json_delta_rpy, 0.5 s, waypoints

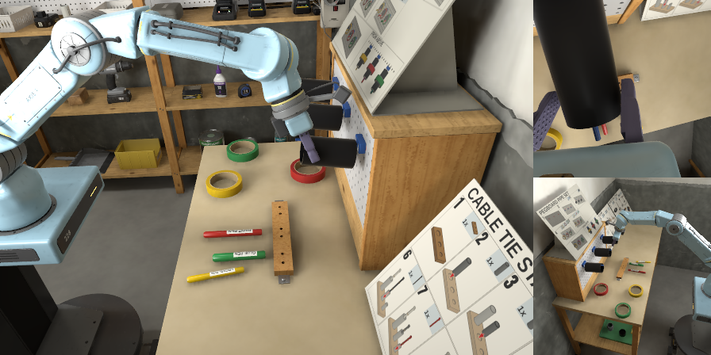R 777 -140 254, 38 -22 -90, 4 -97 25, 72. Camera 705 -761 643, -2 82 -57, 100 -1 -5

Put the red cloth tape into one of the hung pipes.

{"arm": {"position": {"x": -31.7, "y": 23.5, "z": 52.0}, "rotation": {"roll": -2.3, "pitch": 1.2, "yaw": 5.5}}}
